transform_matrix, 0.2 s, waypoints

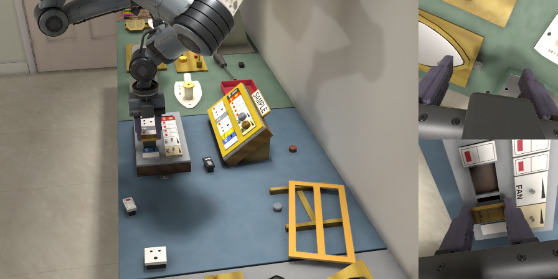R 172 -200 83, -1 0 -100, 100 -7 -1, 43. L 292 357 151, 10 14 -99, 14 -98 -12, 94. Base. Camera 80 -1340 789, 19 82 -54, 97 -23 0
right matrix: 0.066 0.998 -0.006 0.172 0.998 -0.066 0.000 -0.200 0.000 -0.006 -1.000 0.083; gripper: 0.043
left matrix: 0.986 0.135 0.098 0.292 0.121 -0.983 0.138 0.357 0.115 -0.124 -0.986 0.151; gripper: 0.094
base: 0.000 0.000 0.000

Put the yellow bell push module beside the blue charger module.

right matrix: 0.084 0.996 -0.005 0.172 0.996 -0.084 0.000 -0.200 0.000 -0.005 -1.000 0.071; gripper: 0.031
